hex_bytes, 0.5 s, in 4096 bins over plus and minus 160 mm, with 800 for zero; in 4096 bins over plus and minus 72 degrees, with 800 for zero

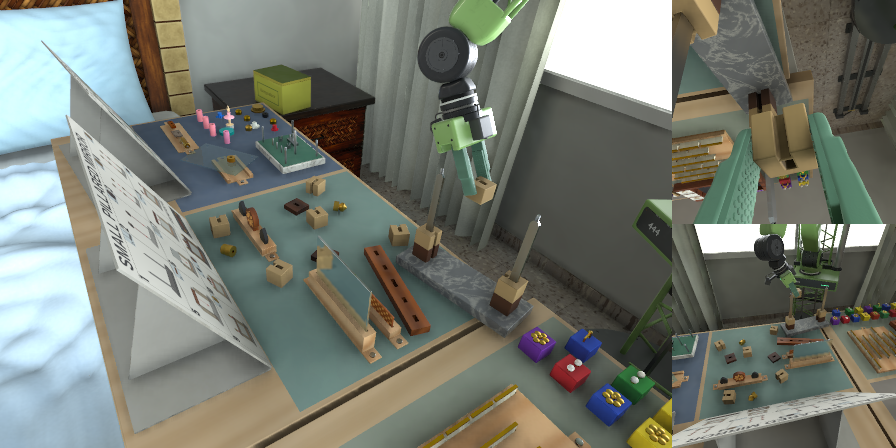R 276 409 674, 31 86 -40, 79 0 62, 34. Base. Camera 585, 3 59 81, 100 -4 0

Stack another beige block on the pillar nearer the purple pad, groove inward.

26571883C7D18047BDFFF800800800
